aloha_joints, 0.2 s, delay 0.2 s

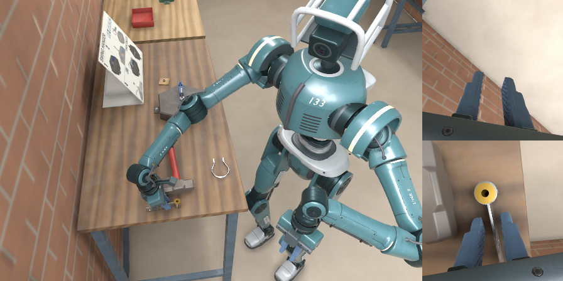R joints 66 12 -68 38 -103 95 -135, 547 -153 32, -31 13 -94, 39 92 0, 22. L joints 44 62 -39 129 -114 102 61, 398 280 192, 24 4 -97, -14 99 1, 24. Torso joints 477. Base. Camera 824 493 1138, -40 -54 -75, -80 60 0
[0.774, 1.082, -0.686, 2.246, -1.987, 1.785, 1.056, 0.22, 1.153, 0.218, -1.195, 0.657, -1.792, 1.654, -2.355, 0.20, 0.477, 0.000, 0.000, 0.000]

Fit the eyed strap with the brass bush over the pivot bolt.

[0.773, 1.082, -0.686, 2.246, -1.987, 1.784, 1.056, 0.22, 1.145, 0.201, -1.201, 0.617, -1.796, 1.634, -2.379, 0.00, 0.477, 0.000, 0.000, 0.000]
